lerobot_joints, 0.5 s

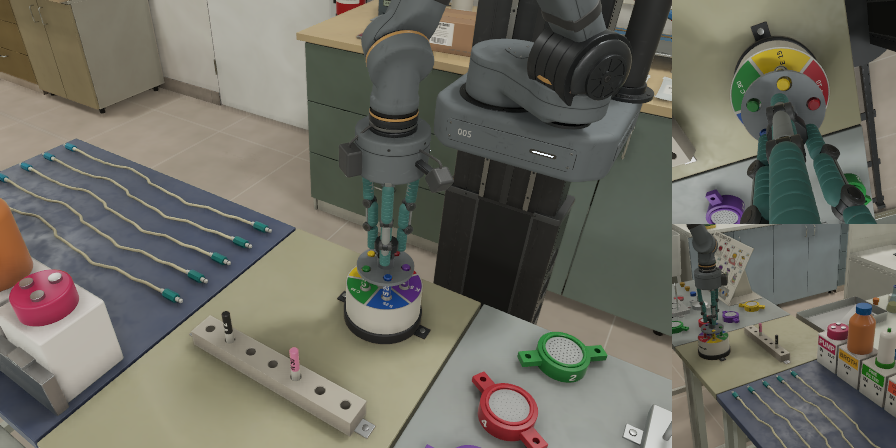R joints -52 88 24 132 -7 28 20, 381 -39 147, 0 0 -100, -90 -44 0, 34. Torso joints 876. Camera 952 271 657, -66 -47 -59, -57 82 -1
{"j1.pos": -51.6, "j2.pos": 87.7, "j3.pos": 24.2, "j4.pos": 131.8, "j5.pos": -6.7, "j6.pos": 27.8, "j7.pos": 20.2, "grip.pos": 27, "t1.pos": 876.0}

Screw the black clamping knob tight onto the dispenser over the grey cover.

{"j1.pos": -51.7, "j2.pos": 87.9, "j3.pos": 24.3, "j4.pos": 131.7, "j5.pos": -6.6, "j6.pos": 27.9, "j7.pos": 26.2, "grip.pos": 38, "t1.pos": 876.0}
